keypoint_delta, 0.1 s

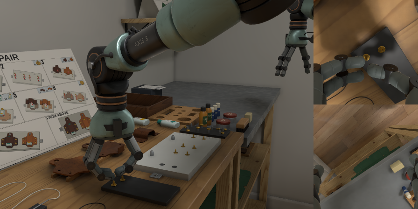R 502 147 1190, 0 100 0, -87 0 -49, 126, tips 0 -75 146, 12 74 147, -12 74 147. L -89 297 628, 0 100 0, 91 0 41, 3, tips 0 11 129, 12 -9 130, -12 -9 130. Base. Camera 326, 0 22 97, 100 0 0

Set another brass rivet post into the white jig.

R500500500500500500500500500 L500502499495501499504501503t500500500i500499500m500501500 B500500500
